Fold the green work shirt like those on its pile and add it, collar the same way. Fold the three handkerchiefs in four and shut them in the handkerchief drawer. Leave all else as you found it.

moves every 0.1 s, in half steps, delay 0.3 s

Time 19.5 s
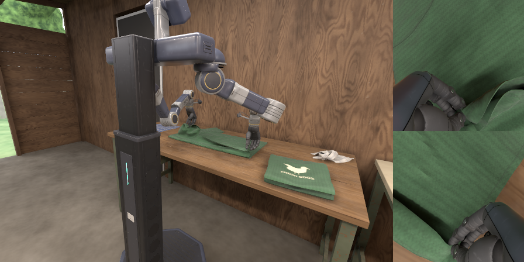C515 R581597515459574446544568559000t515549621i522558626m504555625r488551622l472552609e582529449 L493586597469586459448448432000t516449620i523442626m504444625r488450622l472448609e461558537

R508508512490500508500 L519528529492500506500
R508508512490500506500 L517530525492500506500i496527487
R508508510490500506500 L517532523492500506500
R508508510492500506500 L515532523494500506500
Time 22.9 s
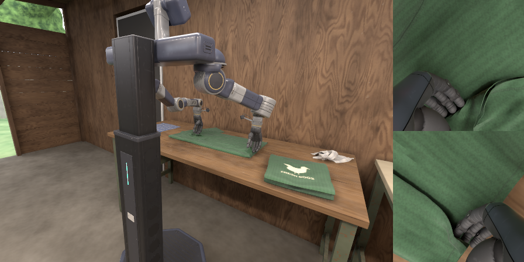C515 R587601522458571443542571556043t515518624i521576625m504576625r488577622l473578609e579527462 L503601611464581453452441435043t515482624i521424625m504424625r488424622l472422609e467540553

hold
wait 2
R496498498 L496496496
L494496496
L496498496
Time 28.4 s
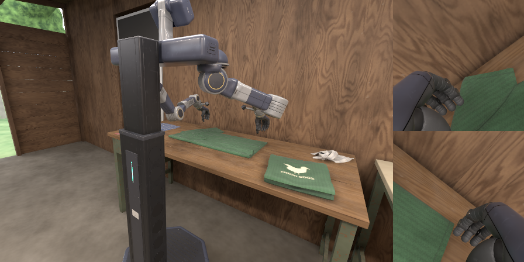C515 R612580556505600507560491580045t515517624i521577625m504577625r488577622l472579609e588526452 L524580640511598514441518421045t515483624i521423625m504423625r488423622l472421609e468554546

R481498473 L481500473 B515500500
R479498473 L479498473 B516500501
R479500473 L479500473 B516500501
R479500473 L481502473 B516500501
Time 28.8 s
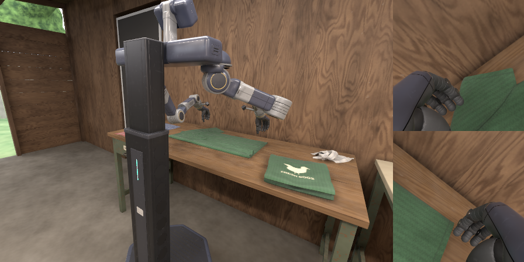C515 R612580556505600507560491580045t515517624i521577625m504577625r488577622l472579609e592526452 L524580640511598514441518421045t515483624i521423625m504423625r488423622l472421609e469559547

R477498471 L479498471 B516500500
R479498471 L479496471 B516500500
R479498471 L479500471 B516500500
R479498471e499498480 L479500473 B516500501
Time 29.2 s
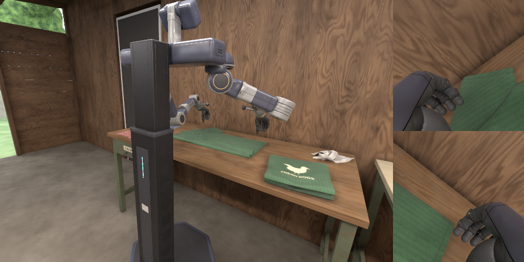C515 R611580556505600507559491580045t515517624i521577625m504577625r488577622l472579609e596529452 L523580640511598514441518421045t515483624i521423625m504423625r488423622l472421609e470563548

R479500473 L481500475 B516500501
R481498473 L481500475 B516500500
R481498475 L481498475 B515500500
R483498475 L483498475 B514500500
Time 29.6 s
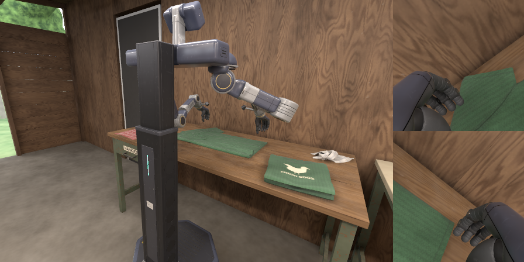C515 R611580556505600507559491580045t515517624i521577625m504577625r488577622l472579609e599529452 L523580640511598514441518421045t515483624i521423625m504423625r488423622l472421609e471566549

R483500477 L483498477 B513500501
R483498479 L483498479500502500500 B512500500
R485498481 L485500481 B511500500
R487500481 L487500483 B510500500
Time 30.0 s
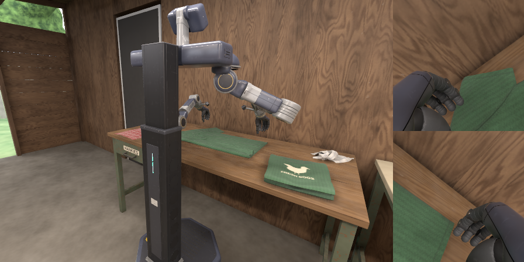C515 R612580556505600507559491580045t515517624i521577625m504577625r488577622l472579609e601531452 L523580640510598514441518421045t515483624i521423625m504423625r488423622l472421609e472568550

R487500483 L489498486 B509500501
R488498488e500496494 L490500488 B507500500
R492498490 L490500490 B506500500
R492498490 L492498490 B505500500
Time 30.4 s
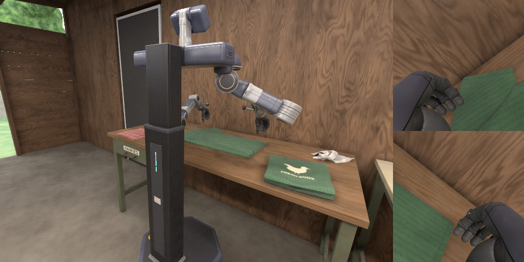C515 R611580556505600507559491580045t515517624i521577625m504577625r488577622l472579609e603532452 L523580640511598514441518421045t515483624i521423625m504423625r488423622l472421609e472570551

R492498494500502500500 L494498494 B503500500
L496500496 B502500500
R498498498500500500500
R498498498
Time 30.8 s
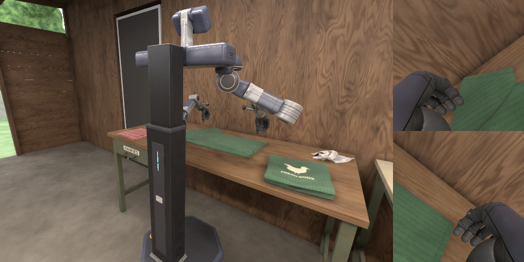C515 R612580556505600507560491580045t515517624i521577625m504577625r488577622l472579609e604532452 L524580640511598514441518421045t515483624i521423625m504423625r488423622l472421609e472571552

hold
hold
R508510512 L515510519498500502500
R519522527498500502500 L531522537496500504500
R523526533 L538526547494500504500
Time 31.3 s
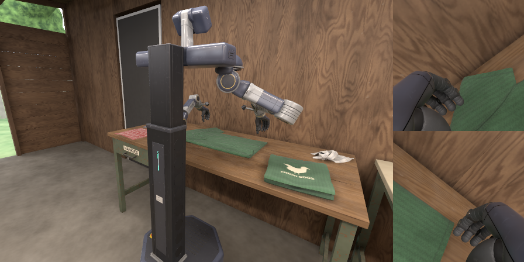C515 R612580556505600507560491580045t515517624i521577625m504577625r488577622l472579609e604532452 L524580640511598514441517421045t515483624i521423625m504423625r488423622l472421609e472571552

R523526531498500502500 L538526547494500504500
R521524531498500502500 L536524543496500504500
R521522529498500500500 L536522541496500502500
R521524529498500500500e507496538 L536522543496500502500
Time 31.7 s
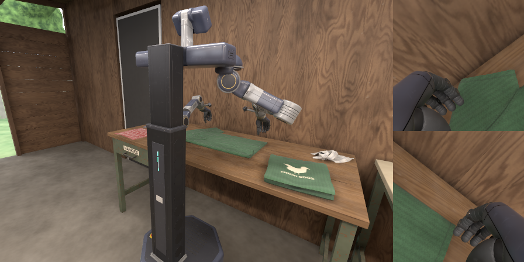C515 R616585562504600506560493580045t515517624i521577625m504577625r488577622l472579609e605533459 L530585648508599510440513421045t515483624i521423625m504423625r488423622l472421609e479566560

R521526529 L536524543496500504500
R521524531498500500500 L536526543496500504500
R521524531498500502500 L536526543496500504500
R521524529498500502500 L536524545496498504500
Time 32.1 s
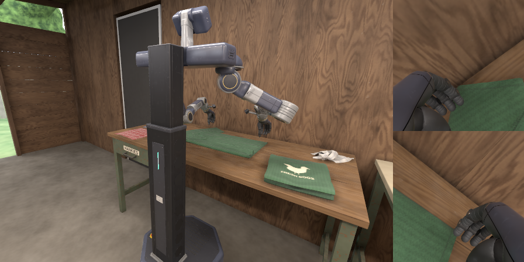C515 R621591568503600504560495580045t515517624i521577625m504577625r488577622l472579609e606533467 L539591658505600506440508420045t515483624i521423625m504423625r488423622l472421609e485559570

R521522527 L534522541496498502500
R511512516498500500500 L521512523
R502502504 L504502506502500500500
hold
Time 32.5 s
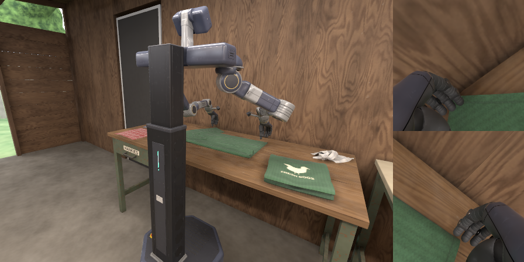C515 R627598576501600502560498580045t515517624i521577625m504577625r488577622l472579609e606533475 L549598669501600501440501420045t515483624i521423625m504423625r488423622l472421609e491545581

hold
R498512498 L498512496
R498528500 L498526498
R498532500e494510510 L498530500
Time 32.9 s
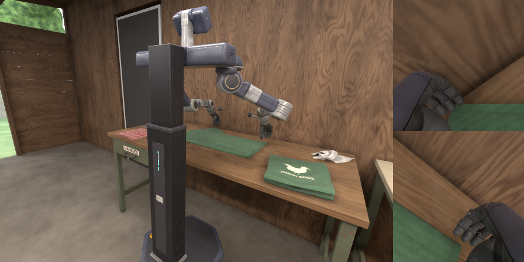C515 R627598576501600501560499580045t515517624i521577625m504577625r488577622l472579609e606533477 L549598670501600502440502420045t515483624i521423625m504423625r488423622l472421609e491544582

R498530500e496506512 L498528498
R498526498 L496526496
R496522498 L496522496
R496514498 L498512498
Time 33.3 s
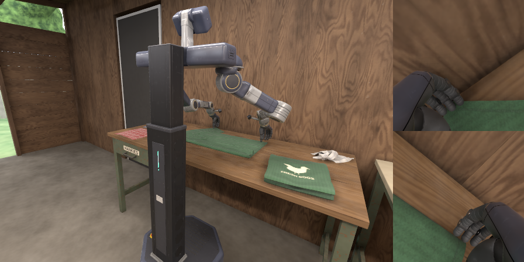C515 R627604577501600501560499580045t515517624i521577625m504577625r488577622l472579609e604535478 L549604670501600501440502420045t515483624i521423625m504423625r488423622l472421609e491543583

hold
hold
hold
R498504498t501504500i500499500m500499500r500495500l500495500 L496504496t500495500i500501500m500501500r500506500l500505500
